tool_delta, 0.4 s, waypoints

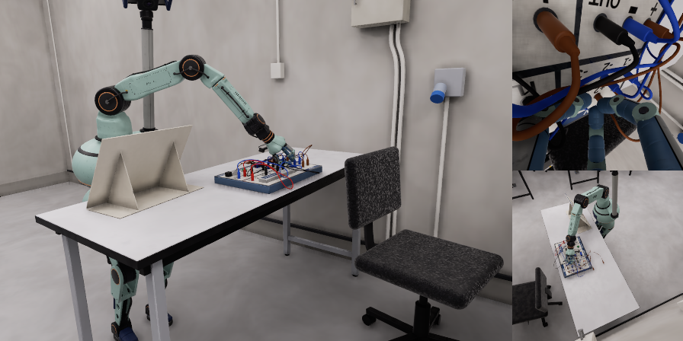R 152 350 1672, 65 71 27, 61 -71 35, 4, tips 0 -17 146, 6 5 143, -5 1 141. Base. Camera 1174, -1 23 97, 100 3 0

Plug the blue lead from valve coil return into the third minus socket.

R501489500500500500496t500499500i493497496m506501497 B500500500
